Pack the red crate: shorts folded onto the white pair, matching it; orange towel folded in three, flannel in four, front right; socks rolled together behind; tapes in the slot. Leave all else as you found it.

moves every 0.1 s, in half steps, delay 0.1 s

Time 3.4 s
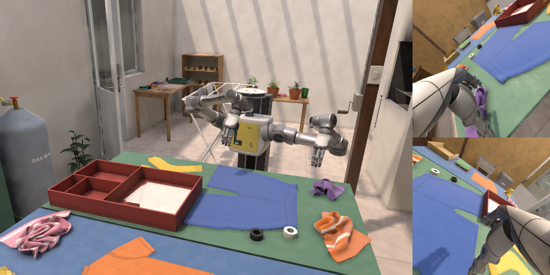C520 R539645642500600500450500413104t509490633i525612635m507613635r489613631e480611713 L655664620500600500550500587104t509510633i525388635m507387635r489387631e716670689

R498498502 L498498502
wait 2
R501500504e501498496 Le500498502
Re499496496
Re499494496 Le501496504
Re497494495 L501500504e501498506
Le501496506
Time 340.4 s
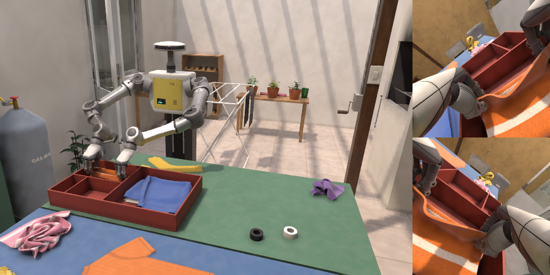C520 R348683608497600491470491405005t517539634i520560636m506560636r488554632e317624716 L390683594498600492530509595003t517461634i523442636m505440637r488448632e483616651

R492524483t504532485 L498526482t504466484
R495524485498500500500t504532485 L499524484t504466484
R496520489t504532485 L499520488t504466484
R496516493t504532485 L500516492t504466484
R497512497t504532485 L503512493t504466484
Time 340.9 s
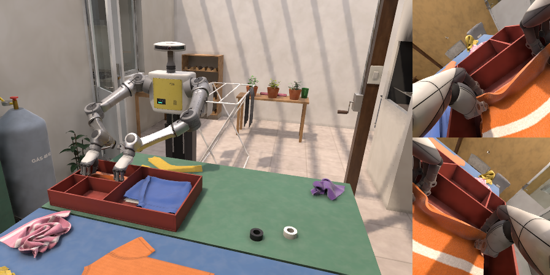C520 R346689603497600491470490405005t517539634i520560636m506560636r488554632e320627714 L389689590497600491530510595003t517460634i523442636m505440637r488448632e478619653

Rt504532485 L503510497t504466484
R498504500t504532485 Lt504466484
Rt504532485 L504506499t504466484
Rt504532485 Lt504466484e494498501
R498504500t504532485 Lt504466484
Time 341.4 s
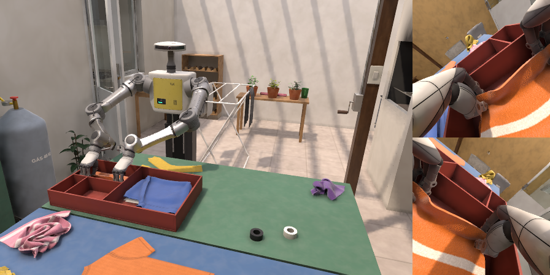C520 R346690603497599490470490405005t517539634i520561636m506560636r488554632e321627713 L389690589497600490530510595003t517460634i523442636m505440637r488448632e478619653

Rt504532485 Lt504466484
Rt504532485 Lt504466484
Rt504532485 Lt504466484
Rt504532485 Lt504466484
Rt504532485 Lt504466484
Rt504532486 Lt504466484
Rt503527489i502481492m500490495r500500499 Lt503471488i499517492m501512493r500499500
R498502500t501514496i503490497m500496498r500504500 L504504499t502484495i500509496m501507496r500496500
R498500498t500501500i502501499m500502499r500508500 L503504497t500499500i501497499m500499498r500489501
R498498498500500502500t500501501i501501500m499500499 L502502498t500497501i499499500m499502498r500494499
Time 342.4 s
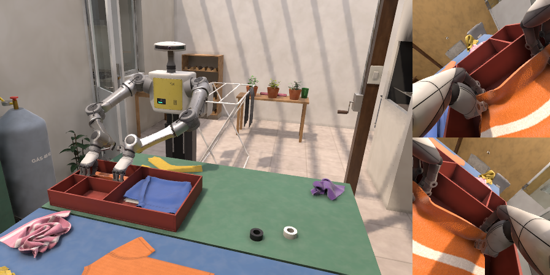C520 R346690602497599490470490405006t517539634i524561636m507562636r488557632e321627713 L389690589497599490530510595004t517461634i525441636m507439638r488445632e478619653

R498498498t500498500i502504499m500503498r500507499 L502500498t500501500i499497499m500500497r500494499
R498498498t500501500i502501500m500500499r500502500 L502498498t500498499i499500499m500501497r500498499
R498496498t500497499i501504499m500503499r500504500 Lt500501499i499496499m500498498r500495500
Rt500499500i500502500r500501500 L502498498t500500499i500498500m500499499r500498500
Rt499495499i499505499m500506499r500504500 Lt500503499i500495499m500495499r500496500
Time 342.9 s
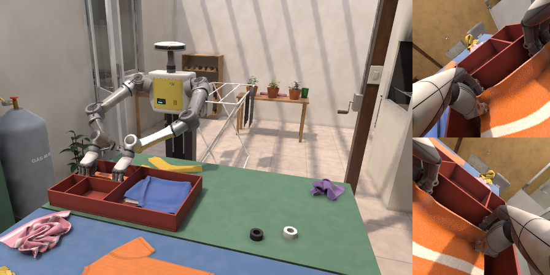C520 R345690602497599491470490405013t516536634i526566635m507565635r488565631e321626713 L389690588497600490530510595010t516463634i524435635m506437635r488436631e477618653

R500498500t499492499i499506500m500509499r500507500 Lt499507499i500493499m500491499r500494500
Rt498489499i499506500m500511500r500508500 Lt498511499i500491500m500486500r500491500
Rt498490500m499510501 Lt498512500i500494501m500486501r500493500
Rt499493500 Lt498510500i500498501m500488501
Rt500501500m500502500r500499500 Lt499505500i500498500m500491501
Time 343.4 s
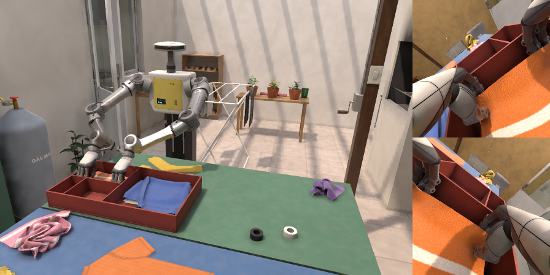C520 R345689601496599490470490405034t514525633i524573635m506578635r488574631e321626713 L389690588497599490530510595031t515474633i525426635m506427634r488427631e477618653

Rt501511499i500496499m501497500r500496500 Lt500495500i500501500m500498501r500503500
R502498502t502520497i499491498m500493499 Lt501486499i500505499m500503501r500504500
Rt502527492i499486496m500491498 Lt502477495i499511497m500506499
Rt501518495i499491498 Lt502477493i499512496m500507498
Rt499504499i500497500m500497500r500497500 Lt500488497i499506499m500505499r500502500
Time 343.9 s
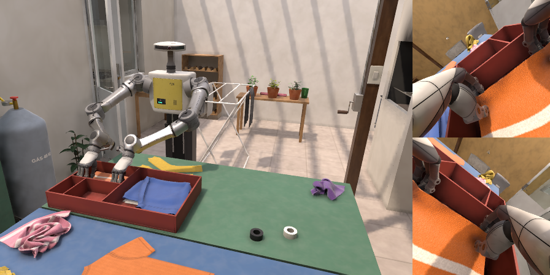C520 R345690601496599490470490405007t518545630i524564633m506571633r488570631e321626713 L389690588497599490530510595011t517459631i524433633m506429634r488430631e477618653

Rt498498501i500499500m500500501 Lt498501501i500500501m500501501r500502500
Rt498496502i500500501r500496500 Lt498505502i500499501r500503500
Rt498495502m500500501 Lt498506502m500500501r500503500
Rt498494502i501501501m500500501 Lt498506503i501499501r500503500
Rr500498500 Lt499506502i501498501m500500501
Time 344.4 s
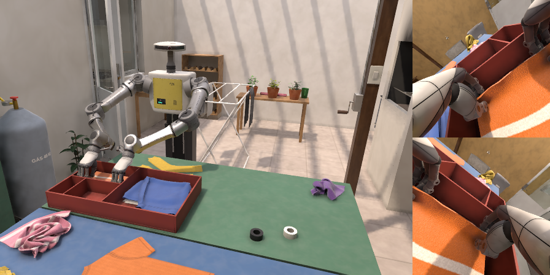C520 R345689601496599490470490405011t517540632i524565635m506570634r488566631e321626713 L389690588497599490530510595011t517460632i524433634m506431635r488434631e477618653

R502494502t499496501 L502492502
R502486502i500501500 L500486502m500501500r500502500
R502478502t499498501 L500478502500500502500m500501500
R502470502t499496501i500504501r500505500 L500470502
R502462500502500498500t499493501i500507501m500503501r500510500 L502462500t499506501i500497501m500496500r500491500
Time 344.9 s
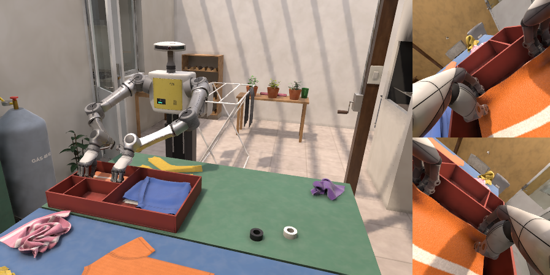C520 R345687601496599490470490405017t516535634i525567635m506570635r488564631e320625712 L389687588497599491530510595017t516465633i525432635m506432635r488437631e478616652

R504464499t499493500m500504500 L500464500502500500500t499508501i500495501m500494500r500490500
R504478501 L500478502r500491500
hold
Lt500501500
hold
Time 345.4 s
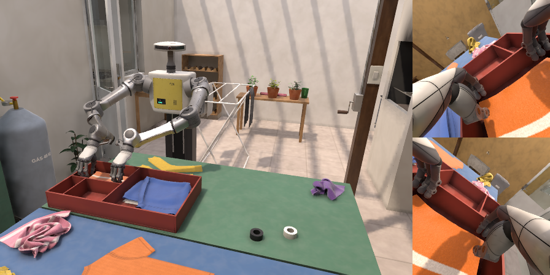C520 R346681601498600491470491405030t515528634i525573636m506574635r488574631e319622712 L388681587497600491530509595030t515472634i525427636m506426635r488426631e479614651

hold
hold
R503486503t500498500i500502499m500502500r500502500 L503486503t500501500i500498500m500499500r500499500
R503474503t500499500m500501500 L503474503
R501460504502500500500i500501500 L503460503502500500500t500501500m500499500
R501450504504500499500i500501500m500501500 L501450506
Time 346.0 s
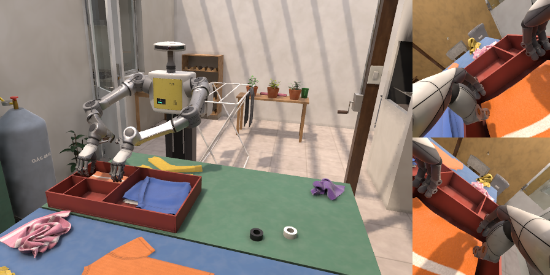C520 R346677601498600492470491405032t515527634i525575635m506575635r488576631e318620712 L389677588497600492529509595032t515473634i525425636m506425635r488425631e480611650

R504440507504500499500t500504499i500498500m500499500 L504442509503500497500
R507436515506500499500t500500501i500499500m500500501r500499500 L509438514505500497500e508458490
R510434527506500499500t500499500 L516432525506500499500e518454488
R514434538506500499500i500501500 L522434536506500499500
R516438548506500499500 L530440545505500497500
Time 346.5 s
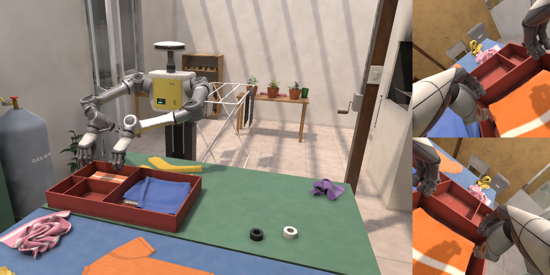C520 R347660606499600496470495405032t515527634i525574635m506575636r488575631e313611713 L391660593498600495530505595032t515473634i525425636m506425635r488425631e486601647

R518446555506500499500e476466513 L533446548507500496500
R518454555506500499500 L535454550
R518462555508500498500 L535462550506500499500
R522470555 L537470549506500499500e536478498
R524474554506500499500 L539474549505500497500
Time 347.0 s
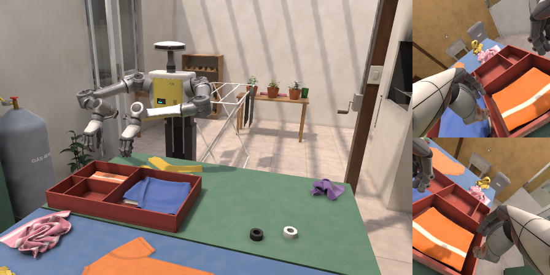C520 R352649621500600500470500405032t515526634i525575635m506575636r488575631e306604718 L400649606499600499529501596032t515473634i525425636m506425635r488425631e497594646

R526478556506500499500 L542478552505502497500
R529478557506500499500 L544480554506502499500
R531480559 L549484555506500499500
R533484560504500499500e490490510 L549486555
R533490556506500499500 L546490552505500497500e534486505
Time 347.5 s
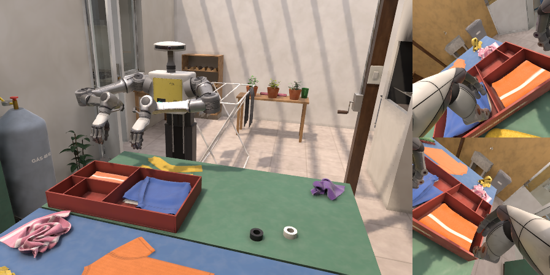C520 R359644636501600502470502405032t515526634i525575635m506575636r488575631e303602722 L412644620500600502530498595032t515473634i525425636m506425635r488425631e510591647

R529494549 L540494545
R522496536 L532496534
R516498525 L522500526
R507500515 L511500514
hold
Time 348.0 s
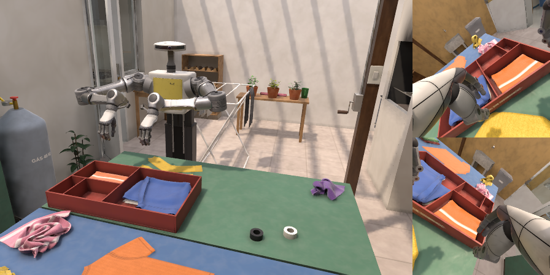C520 R364643645501600504470504405032t515526634i525575635m506575636r488575631e302602723 L419643628501600504530496595032t515473634i525425636m506425635r488425631e517589649

L500498502
R500498502
hold
B499503500
B498508500
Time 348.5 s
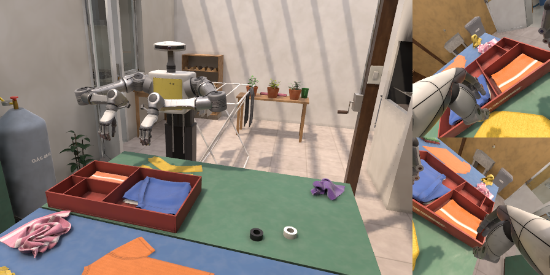C520 R364643645501600505470505405032t515526634i525575635m506575636r488575631e303602723 L419643628502600505530495595032t515473634i525425636m506425635r488425631e517589649

B498513500
R506496501500500500500 B497518500
B495524500
R504498501 B494529500
B493534499
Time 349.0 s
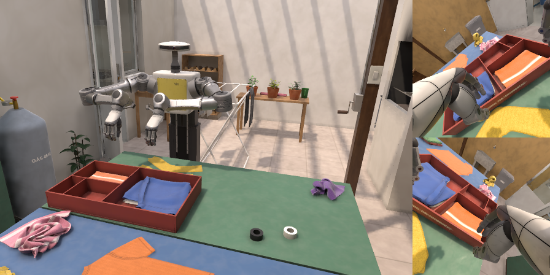C520 R375643644501600505470505405032t515526634i525575635m506575636r488575631e314602722 L430643627502600505530495595032t515473634i525425636m506425635r488425631e528589647

B493539499
B492544500
B490548500
B489552500
B489556500
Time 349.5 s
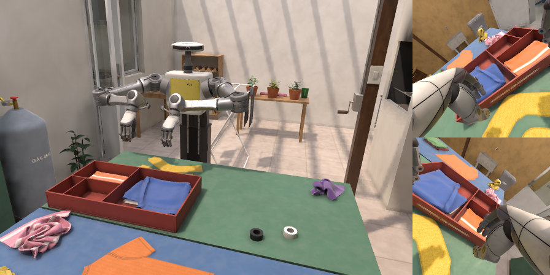C520 R400643641501600505470505405032t515526634i525575635m506575636r488575631e338602720 L455643624502600505530495595032t515473634i525425636m506425635r488425631e552589645

B489559500
B488562499
B487565499
B486567500
B486570500
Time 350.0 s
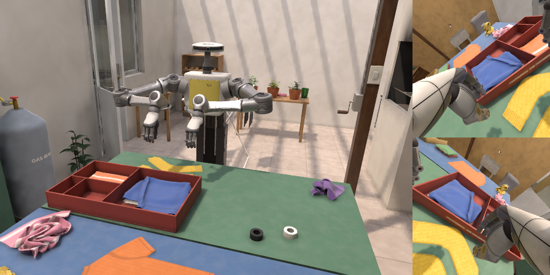C520 R434643638501600505470505405032t515526634i525575635m506575636r488575631e372602717 L489643621502600505530495595032t515473634i525425636m506425635r488425631e586589641

B486571499
B486573499
B486574500
B486574500
B485573499
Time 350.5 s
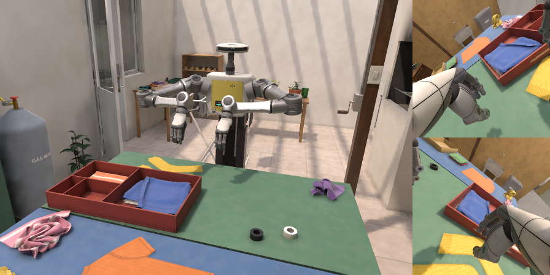C520 R474643634501600505469505405032t515526634i525575635m506575636r488575631e412602713 L529643616501600505530495595032t515473634i525425636m506425635r488425631e626589637

B485573499
B486572500
B486571500
B486569499
B487568499
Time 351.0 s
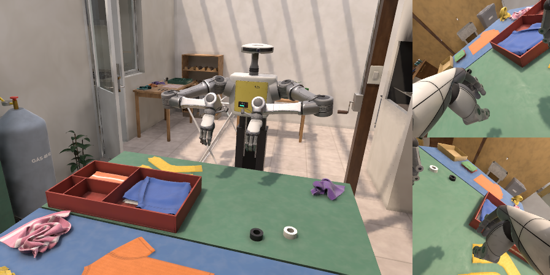C520 R512643630501600505469505405032t515526634i525575635m506575636r488575631e451602709 L567643612501600505531495595032t515473634i525425636m506425635r488425631e665589632

B487565500
B488562500
B488559500
B489555499
B490551500
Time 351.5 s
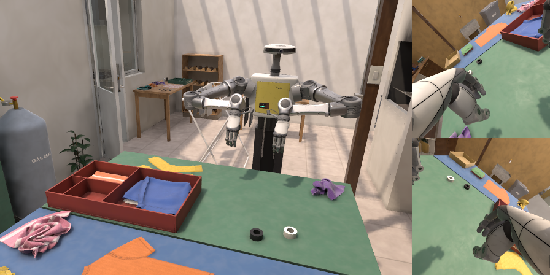C520 R546643626501600505469505405032t515526634i525575635m506575636r488575631e484602705 L601643609501600505531495595032t515473634i525425636m506425635r488425631e698589629

B491548500
B492543500
B492538499
B493533500
B495528500
